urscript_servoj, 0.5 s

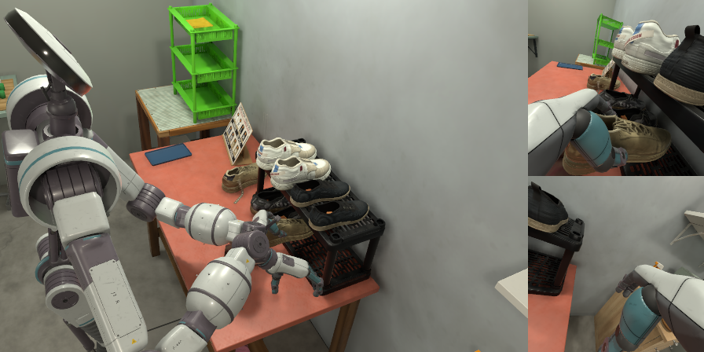R joints 9 58 -12 124 15 -79 65, 569 -444 247, 15 -8 -99, 85 -50 17, 108, tips 22 -7 153, 30 122 154, 6 122 154. L joints 38 -5 -53 77 -38 -102 147, 711 -97 149, 73 -1 -69, -2 -100 -1, 45, tips 22 -23 153, 31 -89 154, 6 -88 153. Torso joints 562. Base. Camera -20 -1189 1399, 40 69 -61, 88 -46 7
servoj([0.1600, 1.0037, -0.2011, 2.1647, 0.2648, -1.3809, 1.1413]) # right
rq_move(23) # right
set_thumb([0.022, -0.007, 0.153]) # right
set_index([0.030, 0.122, 0.154]) # right
set_middle([0.006, 0.122, 0.154]) # right
servoj([0.6555, -0.0923, -0.9230, 1.3484, -0.6622, -1.7777, 2.5655]) # left
rq_move(160) # left
set_thumb([0.022, -0.023, 0.153]) # left
set_index([0.031, -0.089, 0.154]) # left
set_middle([0.006, -0.088, 0.153]) # left
set_torso([0.562])
set_base([0.000, 0.000, 0.0000])

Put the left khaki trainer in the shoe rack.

servoj([0.1591, 1.0040, -0.1999, 2.1641, 0.2668, -1.3788, 1.1413]) # right
set_index([0.030, 0.123, 0.154]) # right
set_middle([0.006, 0.123, 0.154]) # right
servoj([0.6980, -0.0963, -0.9504, 1.2862, -0.6074, -1.7717, 2.6158]) # left
rq_move(192) # left
set_thumb([0.028, -0.057, 0.144]) # left
set_index([0.030, -0.065, 0.148]) # left
set_middle([0.006, -0.079, 0.151]) # left
set_base([0.000, 0.000, 0.0001])
